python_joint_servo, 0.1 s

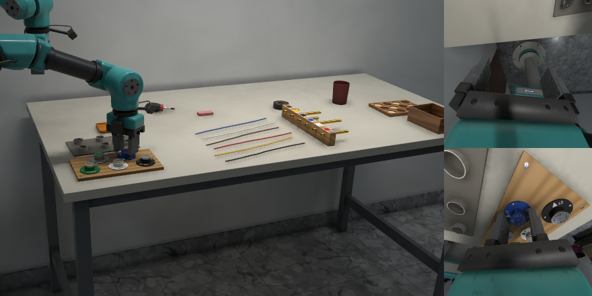R joints -22 76 47 -20 66 -24, 794 45 37, 0 0 -100, 83 -55 0, 38. L joints -7 21 115 -26 50 25, 538 282 215, 0 0 -100, 0 -100 0, 94. Camera 833 -1523 674, 14 92 -38, 99 -14 4
right.servo_j([-0.388, 1.325, 0.822, -0.356, 1.159, -0.425])
right.gripper.move(0.038)
left.servo_j([-0.119, 0.362, 2.010, -0.462, 0.867, 0.438])
left.gripper.move(0.094)

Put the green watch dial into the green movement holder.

right.servo_j([-0.389, 1.321, 0.822, -0.355, 1.162, -0.425])
